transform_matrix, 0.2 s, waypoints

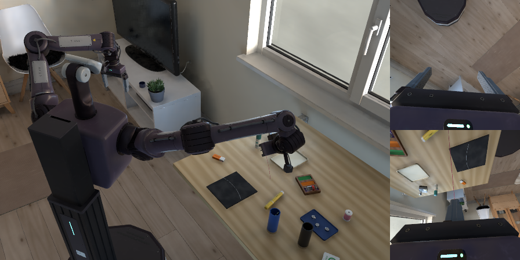R 281 -631 1038, 48 47 -74, -70 72 0, 0. L 481 174 1015, 0 0 -100, 0 100 0, 110. Base. Camera -782 -814 1976, 71 32 -62, 40 -92 -1
right matrix: -0.533 -0.698 0.479 0.281 -0.515 0.716 0.471 -0.631 -0.672 0.005 -0.741 1.038; gripper: 0.000
left matrix: -1.000 -0.001 -0.002 0.481 -0.001 1.000 0.001 0.174 0.002 0.001 -1.000 1.015; gripper: 0.110
base: 0.000 0.000 0.000

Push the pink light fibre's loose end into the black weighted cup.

right matrix: -0.566 -0.592 0.575 0.274 -0.413 0.806 0.424 -0.679 -0.714 0.002 -0.700 1.049
left matrix: -1.000 -0.001 -0.001 0.481 -0.001 1.000 0.000 0.175 0.001 0.000 -1.000 1.015
